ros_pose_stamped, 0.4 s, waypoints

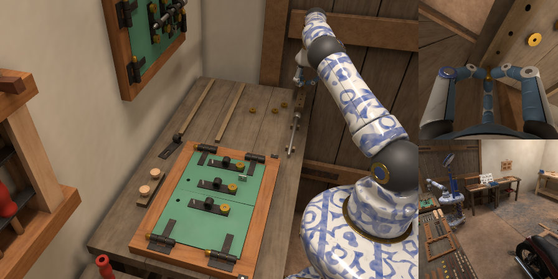R 296 -580 857, 0 0 -100, 100 -1 0, 9, tips 0 -11 132, 12 7 132, -11 6 132. Base. Camera 273 645 1557, 24 -73 -64, -95 -30 -1
pose: {position: {x: 0.2961, y: -0.5800, z: 0.8572}, orientation: {x: -0.710, y: -0.704, z: 0.001, w: 0.000}}
gripper: {position: 0.0087}
thumb: {thumb_x: 0.0000, thumb_y: -0.0115, thumb_z: 0.1318}
index: {index_x: 0.0116, index_y: 0.0066, index_z: 0.1318}
middle: {middle_x: -0.0107, middle_y: 0.0060, middle_z: 0.1320}
base: {forward: 0.0000, left: 0.0000, turn_left: 0.000}

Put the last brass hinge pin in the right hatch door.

pose: {position: {x: 0.2975, y: -0.5737, z: 0.9144}, orientation: {x: -0.707, y: -0.707, z: 0.001, w: 0.002}}
gripper: {position: 0.0000}
thumb: {thumb_x: 0.0000, thumb_y: -0.0095, thumb_z: 0.1308}
index: {index_x: 0.0069, index_y: 0.0040, index_z: 0.1294}
middle: {middle_x: -0.0063, middle_y: 0.0034, middle_z: 0.1295}
base: {forward: 0.0000, left: -0.0001, turn_left: 0.000}
